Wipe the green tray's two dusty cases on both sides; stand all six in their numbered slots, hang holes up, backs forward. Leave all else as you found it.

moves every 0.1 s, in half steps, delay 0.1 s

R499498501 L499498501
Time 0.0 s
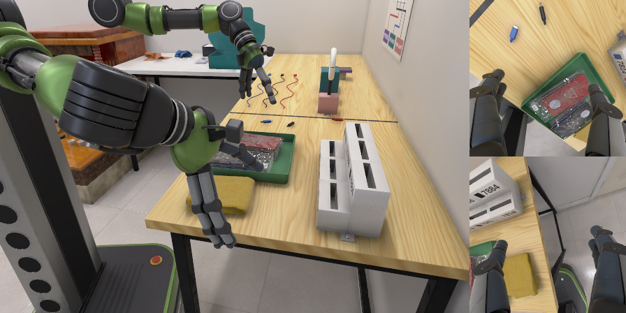C528 R499568339551586502462525411126t500425646i512574647m488574647e399506376 L515568468518598495548487413126t500575645i512426647m488426647e411505489

B495498498
B484493492
B473489486
B470488485
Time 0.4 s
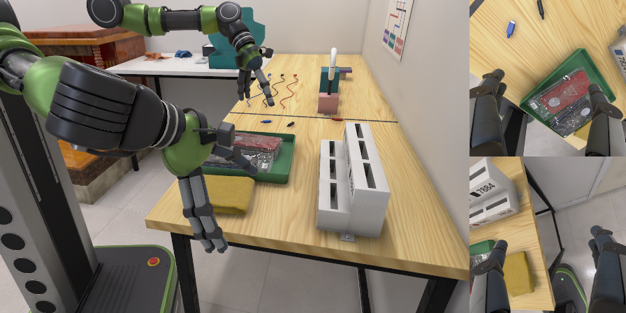C528 R495568336550586501460524411126t500425646i512574647m488574647e395506374 L512569464517598495547487413126t500575645i512426647m488426647e408505487

B479492490
hold
hold
hold
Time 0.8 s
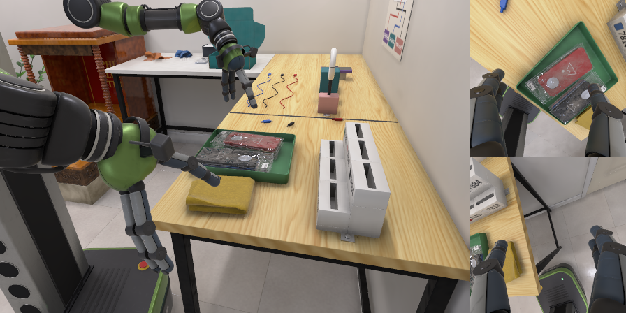C528 R481567329552586501459526413126t500425646i512574647m488574647e384506370 L502566456518598495544487411126t500575645i512426647m488426647e401505483

hold
hold
hold
hold
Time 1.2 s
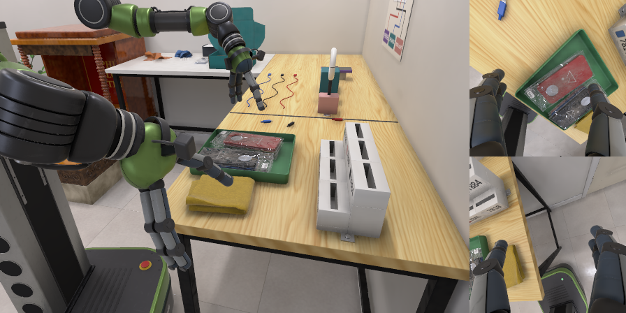C528 R485568331551586500458525412126t500425646i512574647m488574647e385506370 L506568458517598494545487412126t500575645i512426647m488426647e402505483

hold
hold
hold
hold
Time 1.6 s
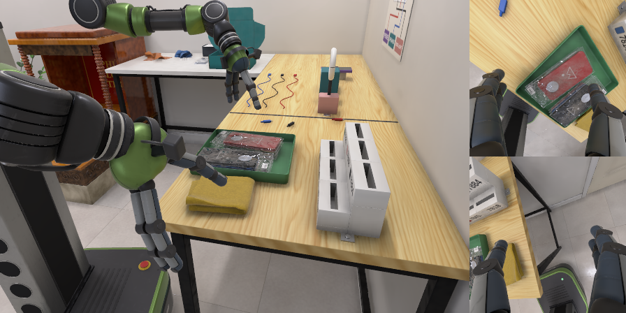C528 R484568330551586501458525413126t500425646i512574647m488574647e385506370 L504568457517598495545487411126t500575645i512426647m488426647e401505483

hold
hold
R498488507488488490500t500507500i500493500m500493500 L487472474501514501500t500492500i500508500m500508500
R504480513475476479500t500512500i500488500m500488500 L481448447503530506500t500488500i500512500m500512500
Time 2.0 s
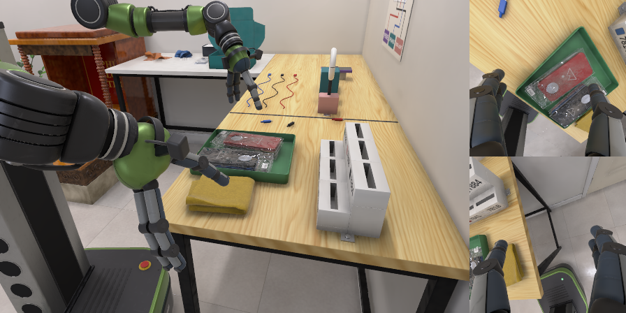C528 R484567330551586500459525412126t500425646i512574647m488573647e385506370 L505568458517598495545487411126t500575645i512426647m488426647e401505483

R510470520462464470500t500511500i500489500m500489500 L474422412505548509500t500489500i500511500m500511500
R513462523452456462500t500511499i500490499m500490499 L465412391508560515500t500489500i500511500m500511500
R513458526447450457500t500511500i500489500m500489500 L458412371511570515500t500489500i500511500m500511500
R513454526445446455500t500511500i500489500m500489500 L454420361512576516500t500496500i500503500m500503500
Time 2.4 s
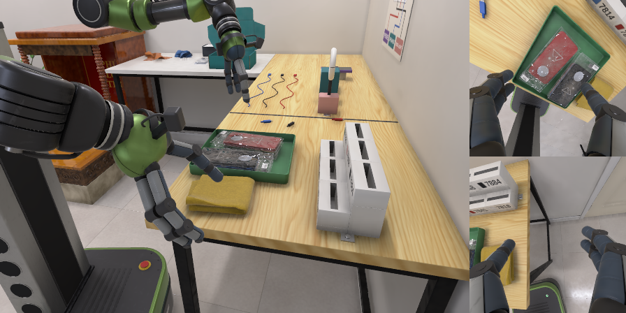C528 R486562333565575494481509402102t500440646i512559647m488559647e382507373 L500556443511599494520492402102t500560646i512441647m488441647e405504481

R512456527445444452500t500512500i500488500m500488500 L454438366514572515500t500485501i500511501m500511501
R513458526445444452500t500511500i500489500m500489500 L458456383512564513500t500499500i500500499m500500499
R513460526447442451500t500511500i500489500m500489500 L471474421508544509500t500487500i500510500m500510500
R514460525448442452500t500512500i500488500m500488500 Lt500503499i500499499m500499499
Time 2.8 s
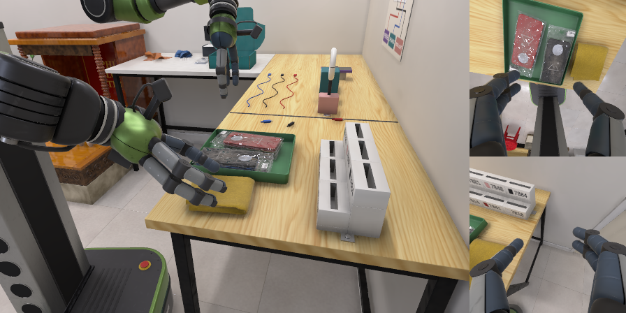C528 R489555337584554498511479403075t500454646i512545647m488545647e379507376 L493546422502600500481500402085t500551646i512448647m488448647e414501473

R514460525450442451500t500512500i500488500m500488500
R514460525450442451500t500512500i500488500m500488500 L496498498499502501500
R516462526451440450500t500511500i500488500m500488500
R516464523451440450500t500508498i500493499m500493499
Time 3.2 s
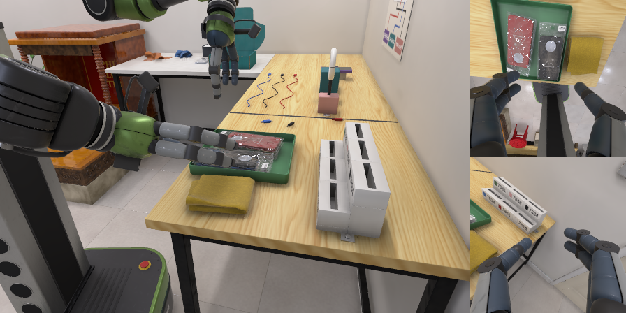C528 R492548341594531515530447421047t500468646i512532647m488532647e380507375 L492545419501600500475501403087t500552646i512448646m488448646e417499470

R517464522454438450500t500503500i500497500m500497500 L499498501
R517466522454438450500t500507498i500495499m500495499
R520466522454438450500t500516495i500488497m500488497
R519466523456438448500t500503499i500497499m500497499
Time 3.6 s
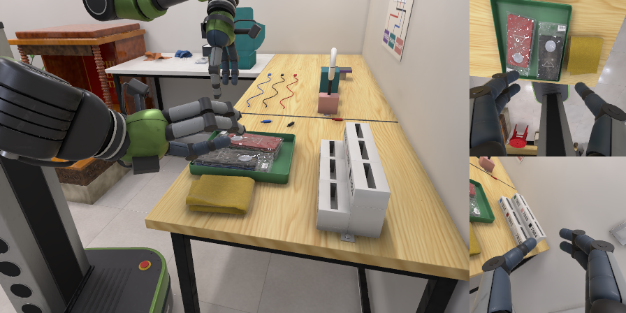C528 R496542345590512542534420450033t500475645i512525646m488525646e386506369 L492545419500600500475500403087t500553646i512448646m488448646e417499470

R520466525457438450500t500495502i500502501m500502501
R519466523458436449500
R522468524458436449500
R522468524461436449500
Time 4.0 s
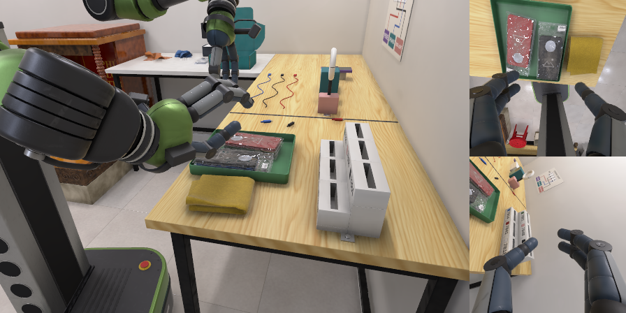C528 R499537349571502570520404482032t500475645i512524646m488524646e395505362 L492545419500600500475500403087t500553646i512448646m488448646e417499470

R523468525461434449500
R522470524461434449500
R521470526461434449500
R521470526464434449500
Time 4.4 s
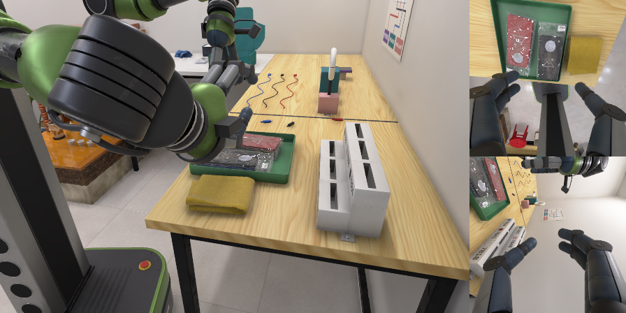C528 R502532354541503591492401507034t500474646i512525647m488525647e407501355 L492545419500600500475500403087t500553646i512448646m488448646e417499470

R523470528464432449500
R523472528467432449500
R523472528467432449500
R523474528470434449500
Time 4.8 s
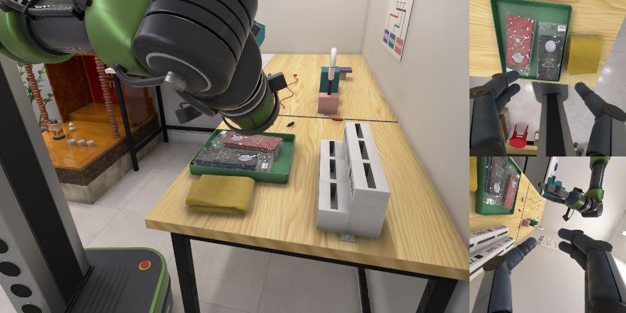C528 R505528358506515599459410516034t500474646i512525647m488525647e419495350 L492545419500600500475500403087t500553646i512448646m488448646e417499470

R520476525472440455500
R515478522478450464500
R509484516486466475500
hold
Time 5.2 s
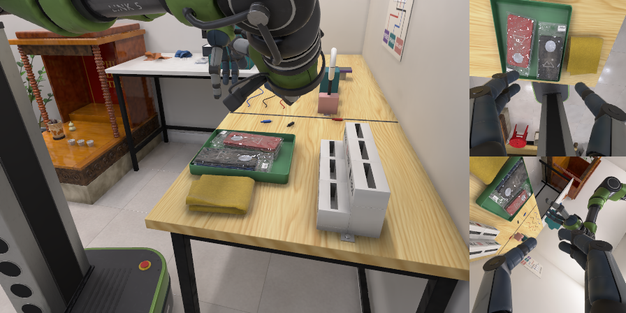C528 R508525362480531593434425511034t500474646i512525647m488525647e429490350 L492545419500600500475500403087t500553646i512448646m488448646e417499470

hold
hold
hold
hold
hold
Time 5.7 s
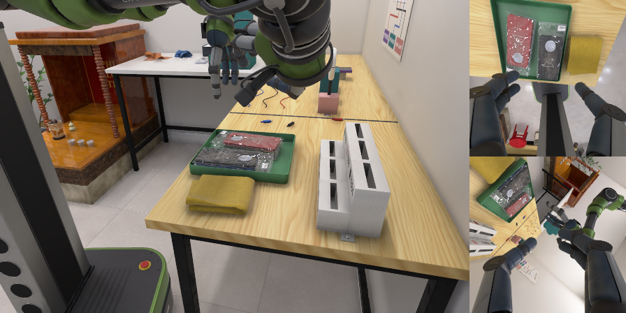C528 R509524362477534591431428509034t500474646i512525647m488525647e431488350 L492545419500600500475500403087t500553646i512448646m488448646e417499470

R496498504
R494496505 L496498504
hold
hold
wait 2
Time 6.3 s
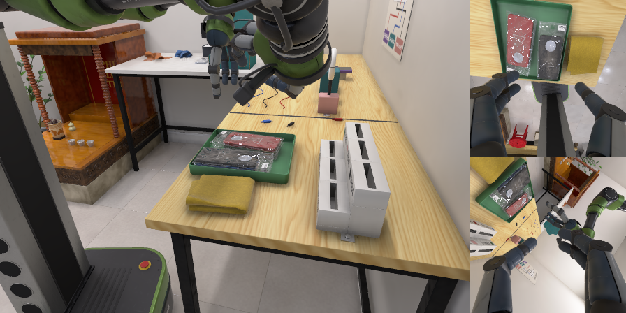C528 R508524362477534591431428509034t500474646i512525647m488525647e431489350 L492545419500600500475500403087t500553646i512448646m488448646e416500470

R499500501 L500500503
R499508501e504506499 L500508503e504508499
R497522503e503522500 L499522501e504522499
R497540503e503538500 L497542503e504538499
R497556503e503548500 L499558501e503548500
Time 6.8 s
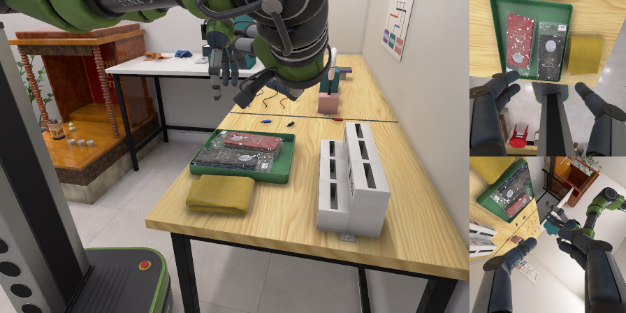C528 R508526362477534591431428509034t500474646i512525647m488525647e431490350 L492547419500600500475500403087t500553646i512448646m488448646e417501470

R497562503e504552499 L499564501e503554500
R499560501e504554499 L499560501e503554500
R499556501e504554499 L497556503e503554500
R499554501e503552500 L497554503e503554500
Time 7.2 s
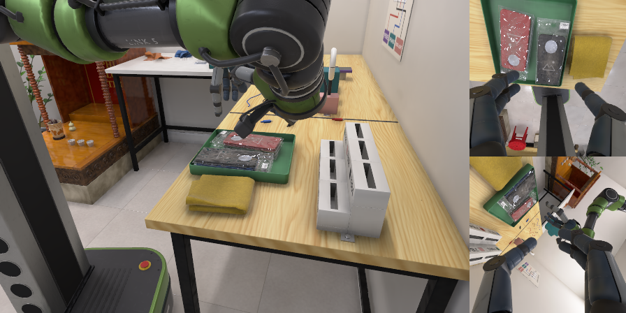C528 R508536362477534591431428509034t500474646i512525647m488525647e431498350 L492557419500600500475500403087t500553646i512448646m488448646e417509470

R497546503e503552500 L497546503e504554499
R497530503e503544500 L497530503e504542499
hold
L499502501
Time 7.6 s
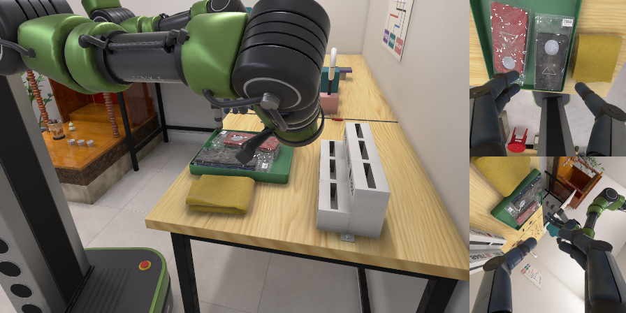C528 R508544362477534591431428509034t500474646i512525647m488525647e431507350 L492565419500600500475500403087t500553646i512448646m488448646e416518470

hold
R497498503
hold
hold
L499526501
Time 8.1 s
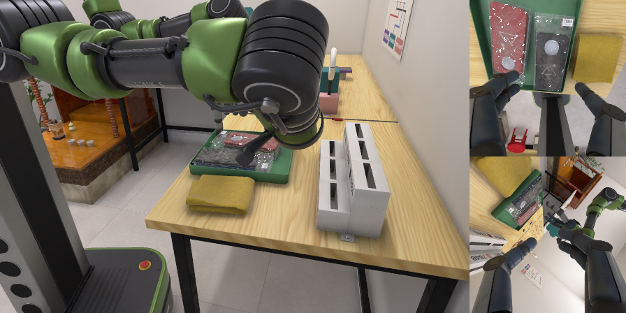C528 R508544362477534591431428509034t500474646i512525647m488525647e431509350 L492565419500600500475500403087t500553646i512448646m488448646e417519470

L501552501
L501582501
L501596501
L501596501
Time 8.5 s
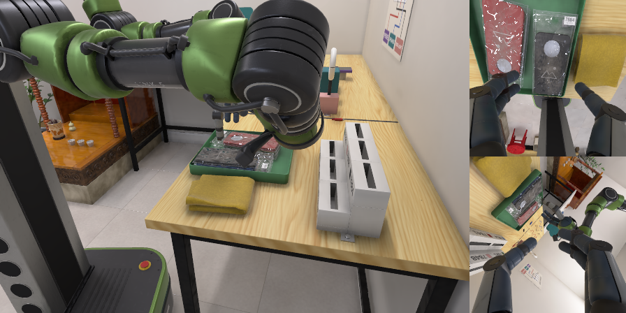C528 R508544362477534591431428509034t500474646i512525647m488525647e431509350 L492572419500600500475500403087t500553646i512448646m488448646e417519470

L499582501500502500500
L499562501
L499542501
L499524501499500499500
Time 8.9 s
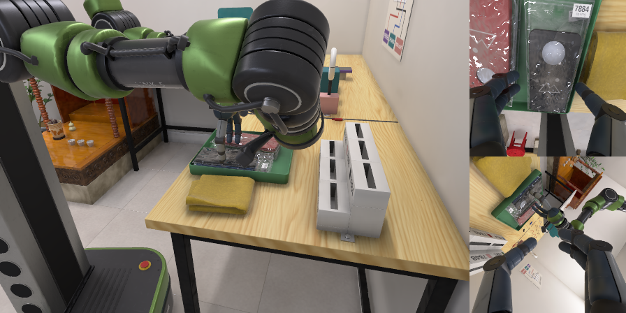C528 R508544362477534591431428509034t500474646i512525647m488525647e431509350 L492586419500600501474500403087t500553646i512448646m488448646e418519470

hold
hold
hold
hold
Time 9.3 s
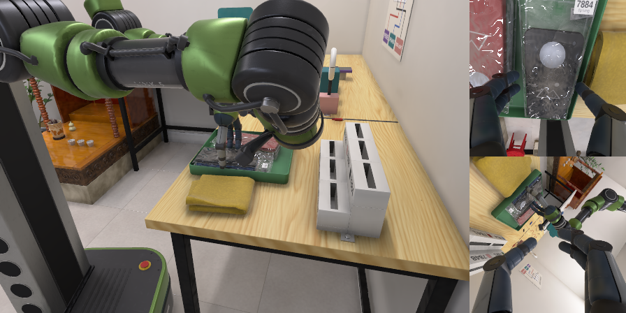C528 R508544362477534591431428509034t500474646i512525647m488525647e431509350 L492589419500600500474500403088t500553646i512448646m488448646e418519470

L497502500t500496500i500505500m500505500
L496500498t500488500i500512500m500512500
L496500498t500499500i500501500m500501500
L497500500t500497500i500500501m500500501
